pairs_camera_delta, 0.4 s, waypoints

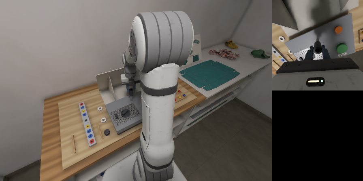R -33 0 718, 0 72 69, 98 -13 15, 27. Base. Camera 660, 0 -73 -69

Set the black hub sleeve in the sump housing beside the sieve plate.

position x=+0 y=+36 z=+35 rotation rx=+0.1 ry=-0.2 rz=+0.2 grip=-5 | base forward=+0 left=+0 turn_left=+0.0
